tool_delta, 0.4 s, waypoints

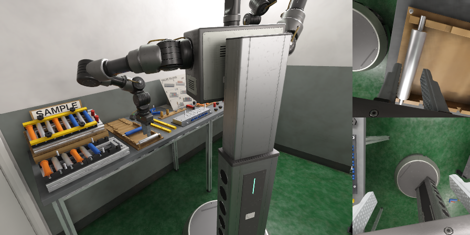R 430 102 1118, 0 100 0, 92 0 -40, 110. L -203 459 915, 0 100 0, -69 0 72, 30. Base. Camera 525, -3 38 93, 100 7 0

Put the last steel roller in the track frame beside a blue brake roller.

R500500500 L509500535500500501500 B500500500
